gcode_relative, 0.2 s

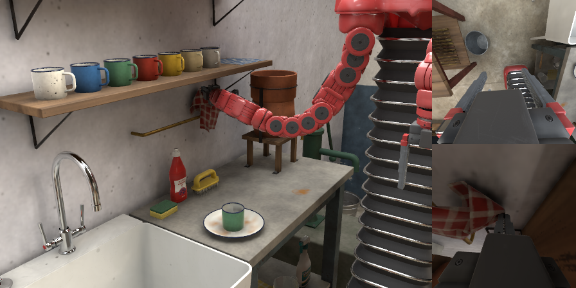R 184 -804 418, -50 -86 4, 2 3 100, 2. L 655 168 373, 0 0 -100, 0 -100 0, 80. Camera 1536 290 735, -75 -58 -31, -60 80 -2

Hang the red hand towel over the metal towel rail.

T1 G91 G1 X0.2 Y10.3 Z-21.4 A5.9 B-3.6 C0.1 S1.7
T2 G91 G1 X0.0 Y0.9 Z-0.1
